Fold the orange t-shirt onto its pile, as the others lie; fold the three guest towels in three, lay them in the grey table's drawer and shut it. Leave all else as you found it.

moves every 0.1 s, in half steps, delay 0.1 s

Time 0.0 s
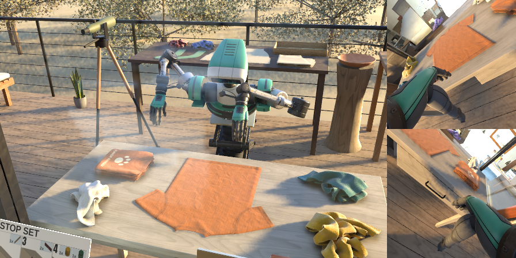C526 R449717723500600501476501403096t515488623i521606624m504606625r487607622l472604602e455661831 L547707655500600499524501597096t515512623i521394624m504394625r487393622l472396602e631692691

hold
R500496500 L501496502
R501490502e492498502 L501490502e496498501
R501482502e487492504 L501480502e495494504
R501474502498500501500e485482504 L501472502498500501500e496486507
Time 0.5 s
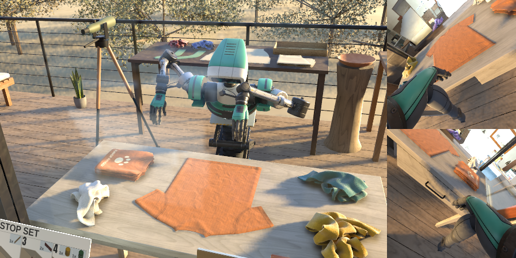C526 R449715723500600501476501403096t515488623i521606624m504606625r487607622l472604602e454661832 L547705655500600499524501597096t515512623i521394624m504394625r487393622l472396602e630692692

R501470504e484472503 L501468502e496478509
R501464502e482464503 L501462502e496468514
R501458502e480458502 L501458502e496464514
R501452502e480456502 L499452502e494460516
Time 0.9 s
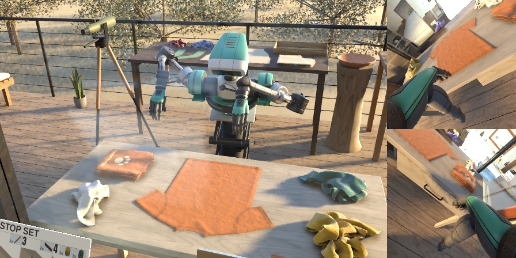C526 R449708724500600500476500403096t515488623i521606624m504606625r487607622l472604602e451656833 L547698655500600499524501597096t515512623i521394624m504394625r487393622l472396602e630687693

R500446500498500501500e482456501 L501446502498500501500e494456516
R500450500e484456501 L501452502e496456516
R500456500e484458501 L500456500e496458516
R500460500e483458499 L500460500e496458516
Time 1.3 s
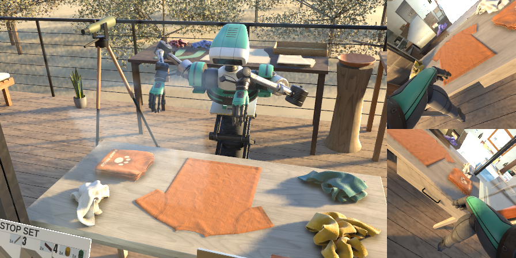C526 R449696724500600499476499403096t515488623i521606624m504606625r487607622l472604602e446644833 L547686656499600498524502597096t515512623i521394624m504394625r487393622l472396602e628676697

R500460500e485456498 L500460500e499456517
R501456502e485458498 L500456500e496454516
R501454502e485460498 L500454500e496454516
R500454500e487458498 L500456500e496456516
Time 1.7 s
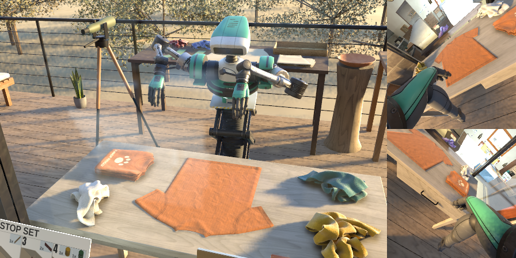C526 R449688724500600499476499403096t515488623i521606624m504606625r487607622l472604602e444638833 L547678656499600498524502597096t515512623i521394624m504394625r487393622l472396602e628669700

R500460500e487460498 L500460500e498458515
R500460500e487462498 L500460500e498456515
R500456500e487464498 L500456500e496454516
R500452500e489464497 L501454502e496454514
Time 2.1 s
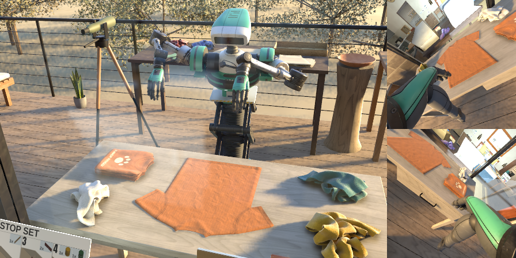C526 R449679724500600499476499403096t515488623i521606624m504606625r487607622l472604602e441629832 L547669656499600498524502597096t515512623i521394624m504394625r487393622l472396602e627659703

R502456499e489466497 L500456500e496458514
R500460500e489468497 L500460500e496458514
R500458500e489466497 L500458500e496456514
R500456500e491466496 L500456500e495454512
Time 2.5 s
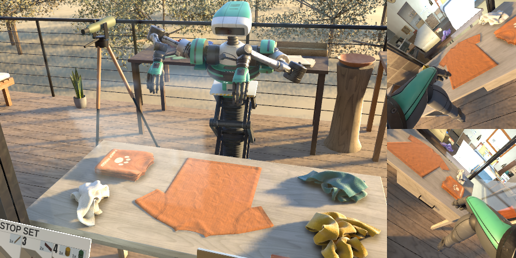C526 R449670724500600499476499403096t515488623i521606624m504606625r487607622l472604602e438622832 L547659656499600498524502597096t515512623i521394624m504394625r487393622l472396602e626649706

R500456500e491470496 L500458500e495456512
R500456500e491472496 L500458500e495458510
R502458499e491472496 L500458500e495460510
R500458500e493472496 L502458499e495458510
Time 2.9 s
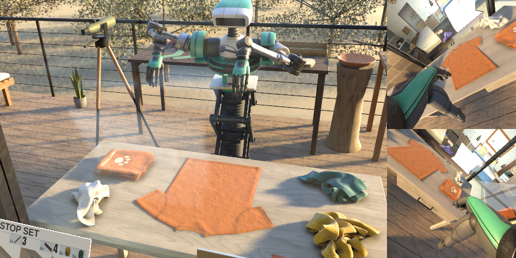C526 R449659724500600499476499403096t515488623i521606624m504606625r487607622l472604602e436614831 L547649656499600498524502597096t515512623i521394624m504394625r487393622l472396602e625638710

R500456500502500499500e492472494 L500456500e495458510
R500458500e492472494 L500458500e494458508
R500460500e493474496 L499458498502500499500e494460508
R500458500e493476498 L500460500e494460508
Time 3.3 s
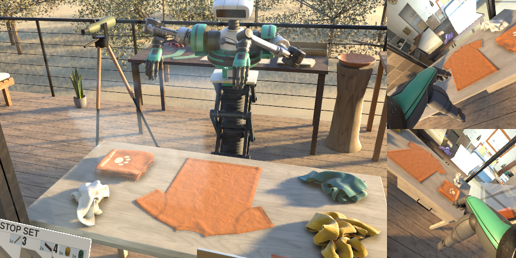C526 R449651724500600500476500403096t515488623i521606624m504606625r487607622l472604602e434609830 L547641656499600498524502597096t515512623i521394624m504394625r487393622l472396602e624631711

R499458498e494474495 L500458500e496460507
R500462500e494476495 L500462500e496464507
R502460499e494476495 L500462500e496464507
R500456500e494474495 L500458500e496462507
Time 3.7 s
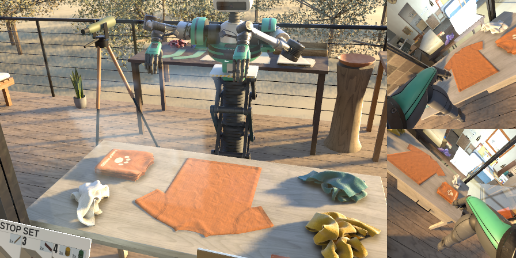C526 R449643724500600500476500403096t515488623i521606624m504606625r487607622l472604602e433604830 L547633655500600499524501597096t515512623i521394624m504394625r487393622l472396602e622623713

R500456500e494474495 L499456498e493460506
R500456500e496472495 L499456498e495460506
R500460500e496476495 L500458500e495462506
R500460500e496476493 L500460500e495466506
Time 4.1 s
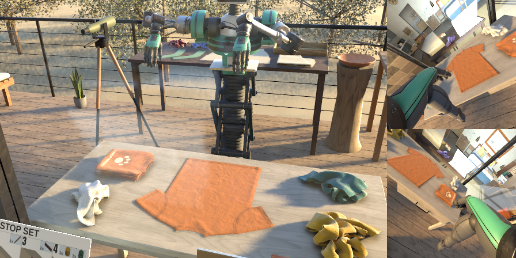C526 R449633724500600500476500403096t515488623i521606624m504606625r487607622l472604602e432599829 L547623655500600499524501597096t515512623i521394624m504394625r487393622l472396602e621614714

R501458498e496470495 L500458500e495464506
R500462500e499462498 L500464500e495466506
R500470500e500462500 L500472500e497472505
R500476500e500474500 L500478500
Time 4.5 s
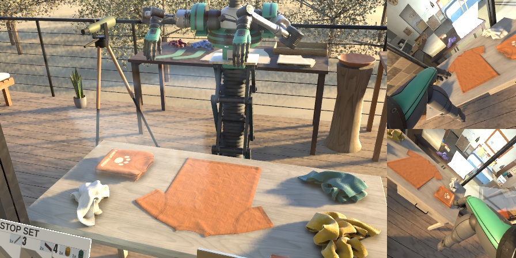C526 R449625724500600500476500403096t515488623i521606624m504606625r487607622l472604602e432592828 L547615655500600499524501597096t515512623i521394624m504394625r487393622l472396602e620607715

R500486500502500499500e499488498 L500484500
R500492500e499496496 L500492500e492504500
hold
hold
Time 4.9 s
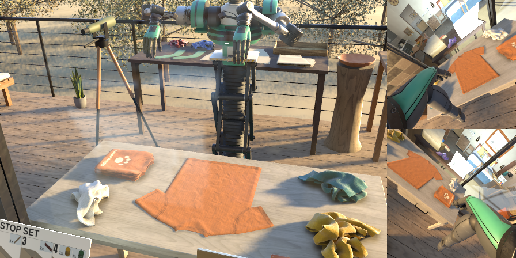C526 R449623723500600501476501403096t515488623i521606624m504606625r487607622l472604602e432588828 L547613655500600499524501597096t515512623i521394624m504394625r487393622l472396602e619605716

hold
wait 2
E504500
E522501
E550503
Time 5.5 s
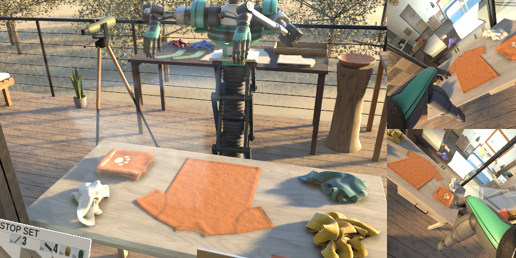C526 R449622723500600501476501403096t515488623i521606624m504606625r487607622l472604602e432588828 L547613655500600499524501597096t515512623i521394624m504394625r487393622l472396602e619605716

E584505
E614507
E638508
E650509
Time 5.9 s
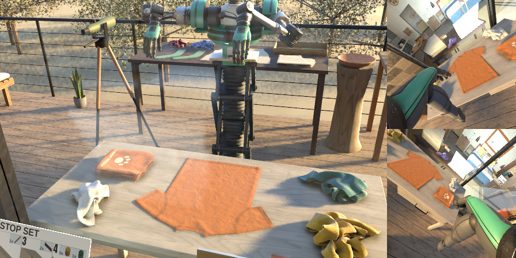C526 R449622723500600501476501403096t515488623i521606624m504606625r487607622l472604602e432588828 L547613655500600499524501597096t515512623i521394624m504394625r487393622l472396602e619605716

E652509
E642508
E622507
E592505
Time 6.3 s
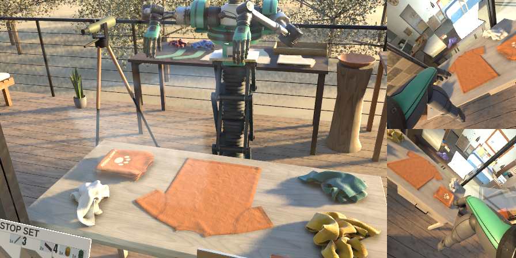C526 R449622723500600501476501403096t515488623i521606624m504606625r487607622l472604602e432588828 L547613655500600499524501597096t515512623i521394624m504394625r487393622l472396602e619604716

E556503
hold
hold
hold
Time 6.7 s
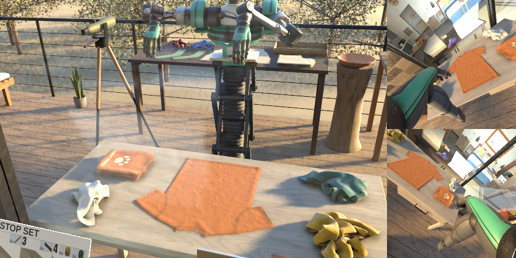C526 R449622723500600501476501403096t515488623i521606624m504606625r487607622l472604602e432588828 L547613655500600499524501597096t515512623i521394624m504394625r487393622l472396602e619604716

hold
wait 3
E491500
E474500
E450500
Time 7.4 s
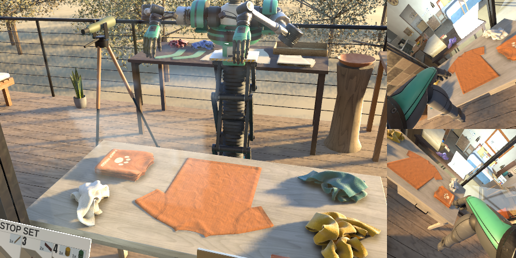C526 R449622723500600501476501403096t515488623i521606624m504606625r487607622l472604602e432588828 L547613655500600499524501597096t515512623i521394624m504394625r487393622l472396602e619604716

E424500
E399500
E376500
E356500
